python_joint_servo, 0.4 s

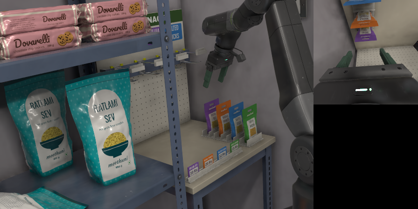R joints 6 34 64 11 62 -30, 681 -88 220, 37 13 -92, -35 93 -1, 85. Torso joints 332. Base. Camera -539 658 547, 89 -36 -27, -40 -91 -10
arm.servo_j([0.098, 0.592, 1.116, 0.192, 1.074, -0.523])
arm.gripper.move(0.085)
torso.move(0.332)
base.move(0.000, 0.000, 0.000)

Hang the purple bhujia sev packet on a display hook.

arm.servo_j([0.093, 0.643, 1.179, 0.205, 0.975, -0.541])
arm.gripper.move(0.106)
